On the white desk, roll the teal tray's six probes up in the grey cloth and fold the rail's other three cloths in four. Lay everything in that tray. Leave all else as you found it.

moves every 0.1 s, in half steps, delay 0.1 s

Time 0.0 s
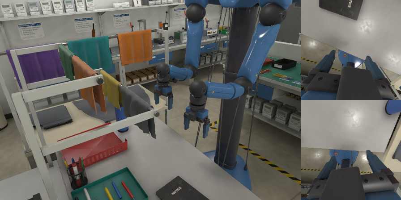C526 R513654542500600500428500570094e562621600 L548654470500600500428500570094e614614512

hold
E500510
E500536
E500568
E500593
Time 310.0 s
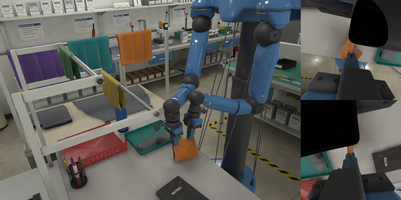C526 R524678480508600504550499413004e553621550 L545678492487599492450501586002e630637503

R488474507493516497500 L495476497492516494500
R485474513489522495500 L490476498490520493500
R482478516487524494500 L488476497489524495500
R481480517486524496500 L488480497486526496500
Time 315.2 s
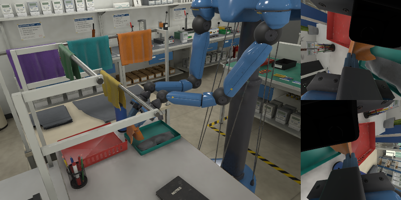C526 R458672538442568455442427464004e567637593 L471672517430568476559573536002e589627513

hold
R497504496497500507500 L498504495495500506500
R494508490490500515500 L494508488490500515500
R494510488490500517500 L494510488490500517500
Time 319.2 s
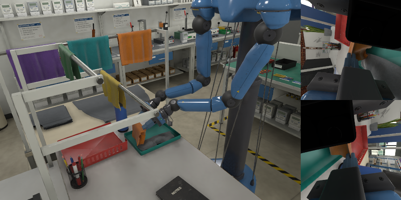C526 R468679542430548447459412475004e584637599 L481679521418547468541588524002e602632513

R514506513504500497500 L515506511503500495500
R514506513503500495500 L515506511504500495500
R512506512503500495500 L512506512504500495500
R512506512503500495500 L512506512503500495500
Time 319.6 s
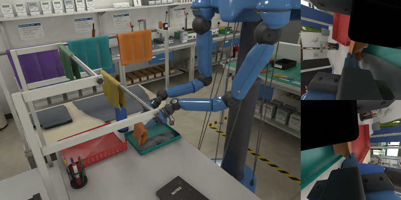C526 R472680545431551448457414474004e587636600 L484681524419550470544586526002e604633513

R512506512503502495500 L513506510503500495500
R513506510504502495500 L513506510503500495500
R515506511505500494500 L513506510503500493500
R515508511503500493500 L515508510503500493500
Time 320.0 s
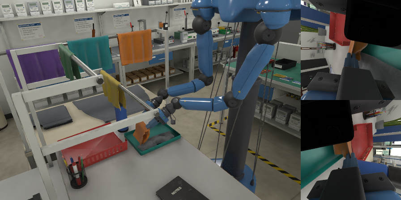C526 R474682547433554450453416472004e589636601 L486682526421554471547584528002e605633514

R513508510503500493500 L515508510503500493500
R513508510503500493500 L514508509503500493500
R513508510504500491500 L513508510504500491500
R513508510504500491500 L513508510504498491500
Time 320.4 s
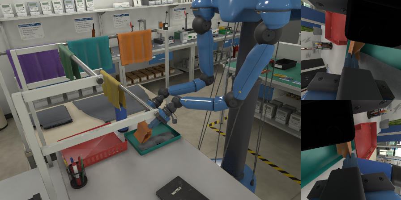C526 R477683549436560451449420469004e590636601 L490684528424559473552580530002e606633514

R513508510504500491500 L514506509504498491500
R513510510505500489500 L514506509503500488500
R514510509504500486500 L514508509503500488500
R514510509504500486500 L512508508503500488500
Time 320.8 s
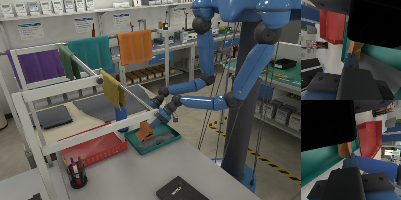C526 R480686552441566453443425467004e591636601 L493686531429566474557575533002e606633514

R512510508503500488500 L513508506503500488500
R506506505 L507504503502500490500
R503502504501500498500
R502500501 L501500498500498500500
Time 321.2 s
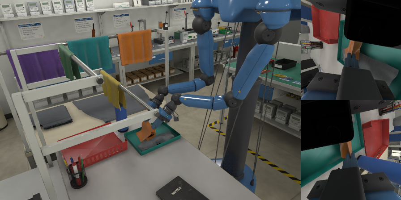C526 R482687553446571455437430465004e591636600 L495687532435572476563569535002e605633514

hold
L500500500500500500500
hold
hold
hold
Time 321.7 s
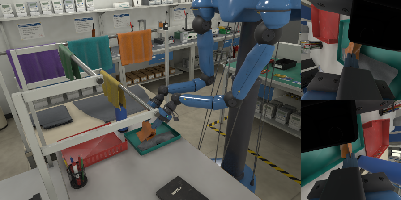C526 R482687553446571455437430465004e591636600 L495687532435572476563569535002e605633514

R507508503503500495500 L507506503500500496500
R512514508502500490500 L514512507502500490500
R514516509503500488500 L515514510503500488500
R515516510503500488500 L515514510503498488500
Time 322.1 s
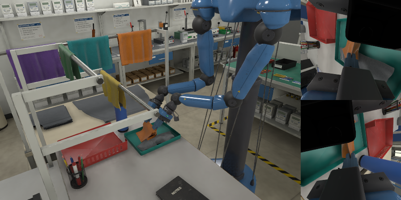C526 R484690554450574456434434464004e591636600 L497689533438575477566566536002e605633514

R515516510502498490500 L516514508503498488500
R514516509502498490500 L514512507502500490500
R514516507502500490500 L514514507501500489500
R514516509502500490500 L514514509501498489500
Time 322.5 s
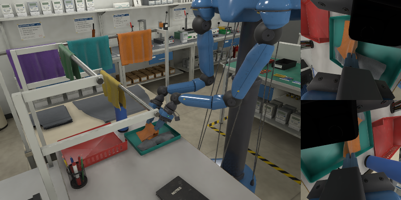C526 R487693556456579457429440462004e590636600 L500692535444580478571560537002e604633515

R514518509501500489500 L514514509502498490500
R512516508501500489500 L513512506502500490500
R512514508502498490500 L513512506501500489500
R513514506502498492500 L513512506500498491500
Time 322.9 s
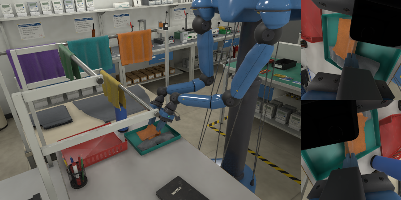C526 R490697558463582457425446461004e590636599 L502695537451584479575554539002e603632516

R513516506502500492500 L513512506502498492500
R512516508502500492500 L512512508502500492500
R512514508502500492500 L512512508502500492500
R510512507502500492500 L511510505500498491500
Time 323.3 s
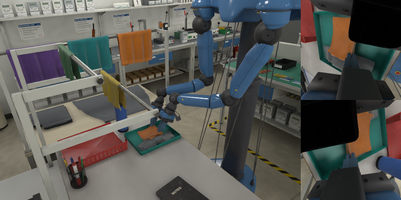C526 R493700559468585458422451460004e589636599 L505698538456587479578549540002e602632517

R507508503 L505506503
L502502501501500498500
hold
hold
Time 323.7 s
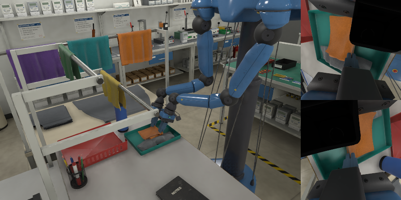C526 R494702560470586459421454460004e589636599 L506699539459589479579546540002e601631517

R500500500500500500510 L503500499500500500510
R500498500500500500506 L502500501500500500507
hold
hold
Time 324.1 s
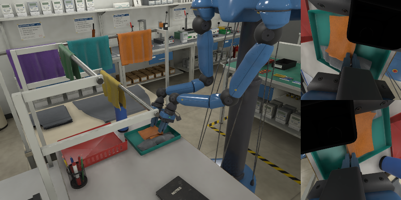C526 R494702560470586459421453460013e589636599 L506699539459589479579546540012e601631517

L500498500
R502498501 L502496501500500500506
R504496502500500500509 L502496501500500500510
R504496502 L504496502
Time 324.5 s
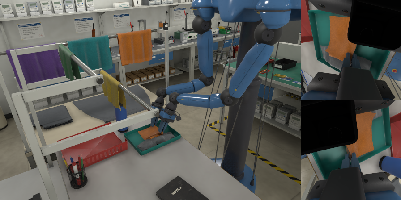C526 R494701560470586459421454460009e589636599 L507699539459589479579546540008e601631517

R505494503501500498510 L505496503501500498500
R506494505502498496500 L507494503502500496500
R510494507503498493500 L511492505503498493500
R514492507507498490500 L514492507507498490500
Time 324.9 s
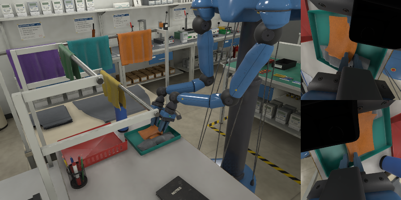C526 R496700561473587459420456459019e589636599 L508698540461590480580544541018e602632517

R514490507507498490500 L514490509507498490500
R511490505503500493500 L511490505503500493500
R507488503503500495503 L505488503502500496503
R504484500 L504486500
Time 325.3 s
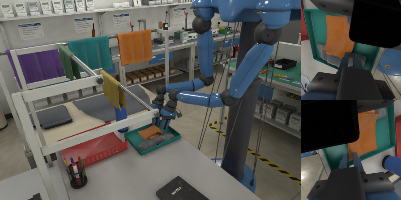C526 R498698562478590462418462457019e589636599 L510695541466593483582538543018e602632517

R499478497502500501500 L503482499503500499504
R502476496504500502500 L501478498504500502500
R500472496505500503500 L500474496505500503500
R498468495505500503500 L498472495507500503500
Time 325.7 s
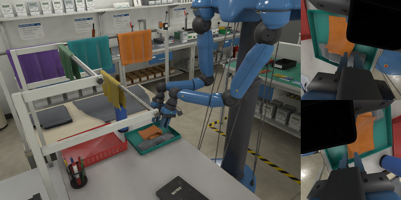C526 R499694562478591465418463456022e589636599 L511691541466593485582537544022e603632516

R498462495506500505504 L496470494507500503504
R496460494506500505500 L497468492506500505500
R494458493505500504500 L495466491504498506500
R489456490501500507500 L494464488499498506500
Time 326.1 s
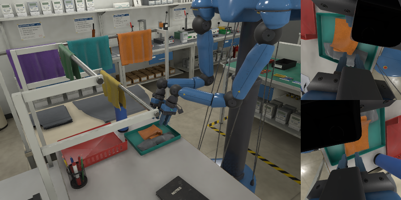C526 R498685560475592469419462454026e590636600 L510684539463592490581537546026e605633514

R488456488499500511505 L492462485494500508504
R489456486498500510500 L492460480494500508500
R489456486498502510500 L492460480494498508503
R486456487497502512500 L492458479494498508500
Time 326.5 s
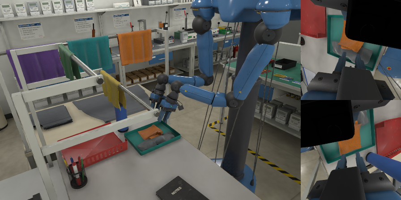C526 R495676558469589468422457455031e589636601 L508676536458590487578543545034e606634513

R485456486497500512505 L491458476494498508500
R485454486498500510500 L491458473494498508500
R484454483498502510500 L489456472493498510505
R482454482498502510500 L488456470493498510500
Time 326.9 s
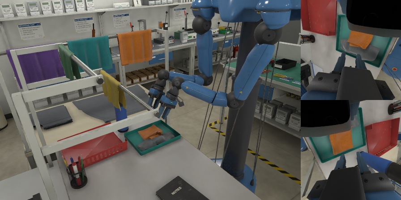C526 R492666555461586467425449456036e588636601 L507667530453586482574550544038e607634513

R479454483498500510504 L489454468494500508500
R478454481497500512500 L490452466494500508500
R478452481497502512503 L488452465494498508504
R476452480498502510500 L487452463494498508500
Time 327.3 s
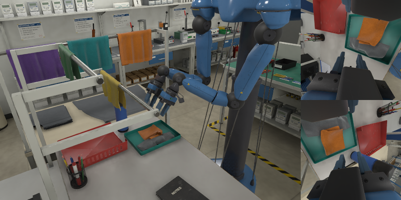C526 R488656551454582465430443458043e584637600 L504657523447582478571557542043e607634512

R475452479498500510500 L486450460494498508503
R473452478498500510500 L485448457494498508500
R479462483498500508500 L488460465495500506500
R491482491 L494482484496500503500
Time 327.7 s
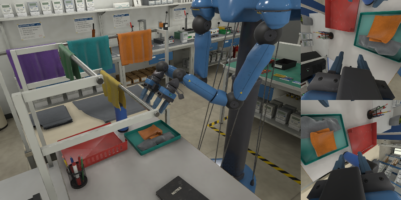C526 R482645546448577464434437460043e578637597 L501646514442577474566563540045e605633511

R498496499499500502503
L502500501
hold
hold
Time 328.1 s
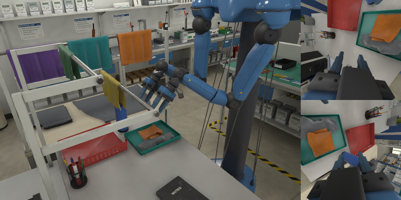C526 R481644546447577464435436460046e576637597 L501645513442577473566564540045e604633510

hold
R501498498
R501492498e498492499 L500492500e500492500
R500478500e498478499 L502476501e500478500
R502462501e498464499 L502462501e500464500
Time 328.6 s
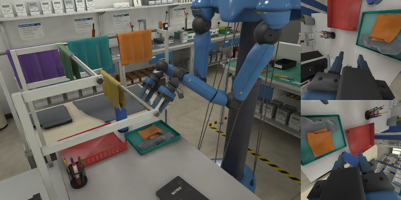C526 R481643545447577464435436460046e576637597 L500644513442577473566564540045e604633510

R502450501e496458498 L500452500e497458501
R500446500e493458497 L500446500e495456502
R500454500e496460498 L500452500e497458501
R500462500e500460500 L500460500e500460500
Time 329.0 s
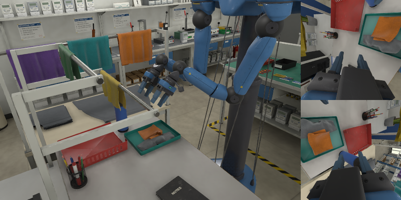C526 R482633546447577464435436460046e575628596 L501634513442577473566564540045e604624510

R500462500e500460500 L500462500e502460501
R500460500e500460500 L500460500e502460501
R502460501e500460500 L500460500e502460501
R502462501e502460501 L500462500e502460501
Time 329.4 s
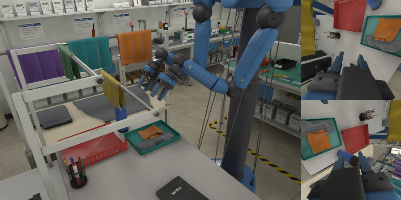C526 R481624545447577464435436460046e575620596 L501625513442577473566564540045e604615511

R500470500e504460502 L500468500e504460500
R500482500e505470503 L500482500e507472499
R500494500
hold
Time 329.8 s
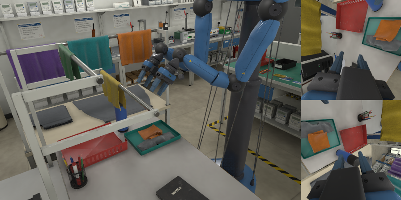C526 R482618546447577464435436460046e576611597 L500618513442577473566564540045e604607510

hold
L500498500
hold
R495486496 L498486495499500502500
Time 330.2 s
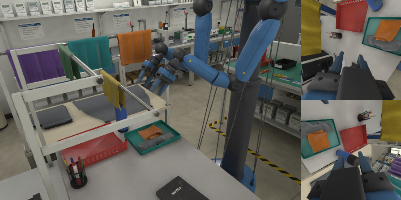C526 R481618546447577464435436460046e576611597 L500619513442577473566564540045e604607510

R486464491499502502500 L492464485497498501503
R482452487 L486452478497498501500
R478452485499502502503 L485450475496498503500
R478454485498502504500 L484452477496498503500
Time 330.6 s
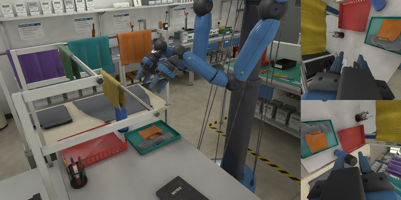C526 R479612544446576464435435461046e571611594 L499612511442576471565565539046e601606511

R478454485500500504504 L484454477496498500500
R478456485500500504500 L484454477496498500500
R478458485 L484456477496498503500
R478460485499502502500 L484458477496498503500
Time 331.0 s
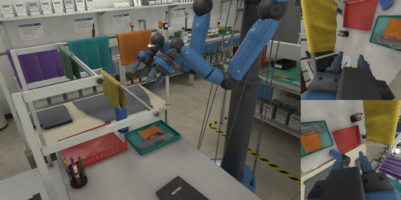C526 R474602541443574464437433462050e562610589 L495602505441575468564567538048e594604511

R478460485498502504500 L484460477496498503504
R476462484 L482460478496498503500
R476464484498502504504 L482462478496496503505
R477464483501502503500 L482464478498498499500
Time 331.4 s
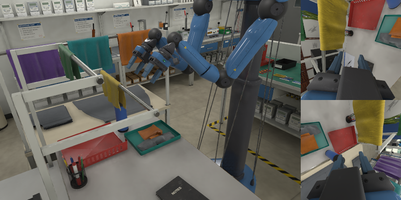C526 R469593537442573464437432463050e553608584 L492593500440573466562569537053e588601510

R479464483503500499505 L482466478
R479464483502498496500 L482466478502500496500
R477464483502500496507 L481464475502500496503
R475464482502500496500 L480464477502500496500
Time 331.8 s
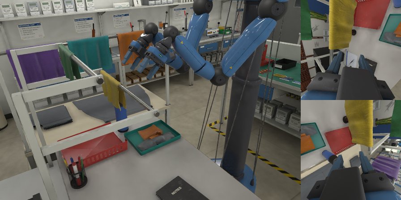C526 R464586534442573465437432462055e544604579 L488586495442573465563568538053e581597509

R475466482502500496500 L480466477502500496500
R477470483502500496500 L479470479502500496500
R477474483503500495503 L477474478502500496504
R476480484 L478480481502500496500
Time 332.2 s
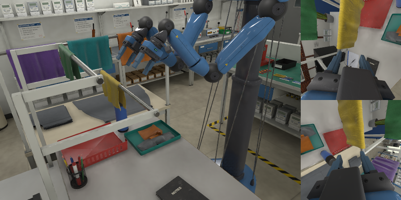C526 R459579529444576466435434461057e534598573 L483579490444575466565566539056e572591507

R475486483502500496500 L478486481503500495500
R476494484504500495500 L477492483504500495500
R476498484505500494500 L476498484505500494500
R476500484504500491500 L476500484504500491500
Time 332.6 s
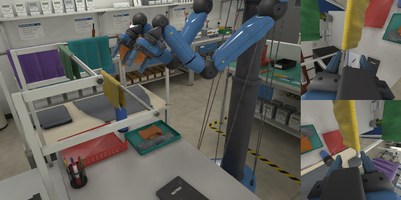C526 R453576526447578468433438460060e527593569 L478575486446578468567562540060e566585504

R476500484504500491500 L476500484504500491500
R477500487505500494500 L478500485505500494500
R477500487505500494500 L478502485505500494500
R478502485504500491500 L476500484506500492500
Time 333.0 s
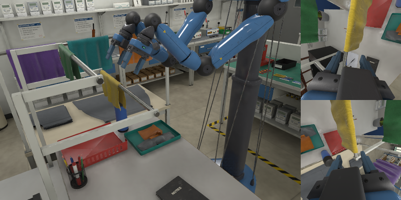C526 R448576523452583471429444458060e522588566 L473576483452583471571556543060e561580502

R478502485504500491500 L476500484506500492500
R476500484506500492500 L478502485504500491500
R476502486506500492500 L478502485504500491500
R483502490503500495500 L483500490504500495500
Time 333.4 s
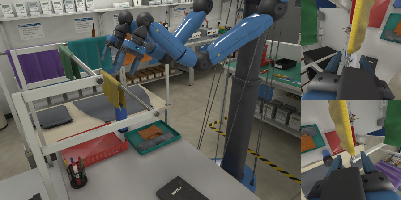C526 R443576519457587475425451455060e517582563 L467576479457587474574550545060e556573499

hold
R502498501500500500500 L502498501500500500500
R504496502 L504498502
R502496501500500500497 L502498501500500500497
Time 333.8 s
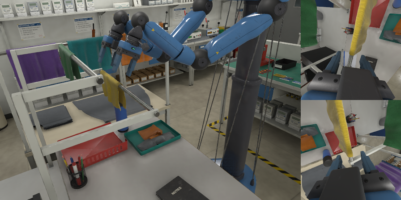C526 R440577518460588476424453455060e515579562 L465577478460588476575547546060e554571497

R498504499501500498497 L497504501501500498500
R494512499503500495496 L493512501503500495496
R491516500503500493500 L491518500504500491500
R491516500505500494500 L489518499506500492500
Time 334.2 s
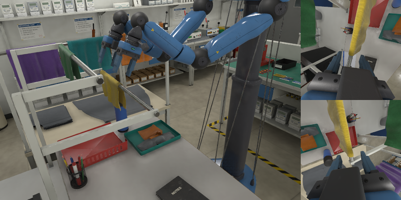C526 R440578518462589477423455454060e515578561 L465578478461589476576545546056e554570497

R494516499505500494500 L491518500505500494500
R496516498503500493497 L496516500503500493497
R496514498503500495500 L496514498503502495500
R496514498 L495514497
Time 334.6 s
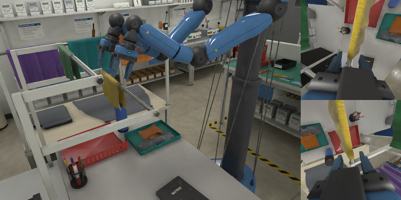C526 R438582518467592480421461453053e513577561 L462582478467592480579539548053e552566496

R495514497 L495516497
R495516497 L495514497
R495514497 L495514497
R495514497500500500497 L495514497500500500497
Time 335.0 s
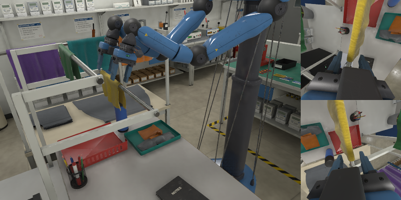C526 R437585517467593480421462453053e513577561 L461585477468593481580538547053e552566496

R496514498 L497514496
R496514498 L497514496
R499510497 L498510499
hold
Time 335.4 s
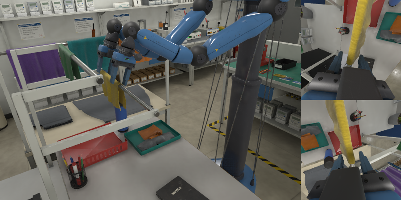C526 R436588516468593480421462452050e514577561 L460589476468593481580538547050e552566495

R500500500
hold
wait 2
R500500500500500500496 L498500499500498500496
hold
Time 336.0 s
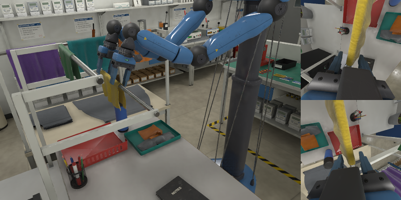C526 R436589516468593480421462452050e514577561 L460589477468593480580538547050e552567495

hold
R500500500500500500496 L501498498502500501500
L501498498502500501496
R503498499500500500496
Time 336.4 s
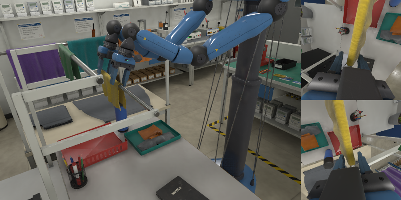C526 R436589516468593481421462452042e514577561 L460589476468593481579538548042e552566495

L502500501500500500496
R500500500500500500496
L500500500500500500496
R502498501500500500496
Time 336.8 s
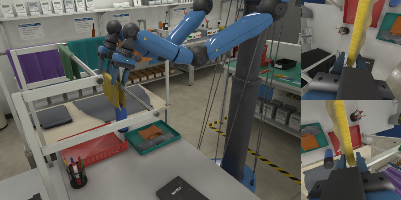C526 R436589516468593481420462452034e514577561 L460589476468593481579537548034e552566495

R502498501 L500498500500500500496
R500500500500500500496
R500500500 L502500501500500500496
R500498500500500500496
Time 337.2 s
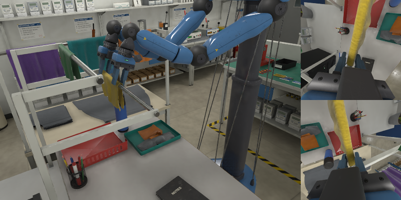C526 R436589516468593481420462452026e514577561 L460589476468593481579537548027e552566495

L500498500500500500496
R500496500500500500496
L498498499500500500496
hold
